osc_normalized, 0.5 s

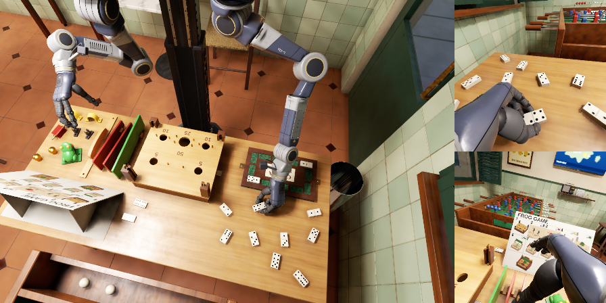R 330 -270 1054, 30 40 -87, 95 -23 22, 96, tips 15 -12 123, 21 106 124, 4 106 125, -13 107 122, -28 104 102. L 519 376 796, 23 -50 -84, -91 -42 0, 11, tips 15 -28 125, 15 -64 126, 6 -44 74, -10 -41 66, -21 -39 60. Base. Camera 833 253 1789, -48 -3 -88, -9 100 2

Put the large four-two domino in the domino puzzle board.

[0.000, 0.000, 0.000, 0.000, 0.000, 0.000, -1.00, 0.000, 0.000, 0.000, 0.000, 0.000, 0.000, 0.000, 0.000, 0.000, 0.000, 0.000, 0.000, 0.000, 0.000, 0.000, -0.004, 0.006, 0.110, -0.001, 0.001, 0.021, 1.00, 0.010, -0.075, -0.027, 0.016, 0.073, -0.026, 0.000, -0.001, -0.022, 0.000, 0.001, -0.022, 0.001, -0.001, -0.025, 0.000, 0.000, 0.000]
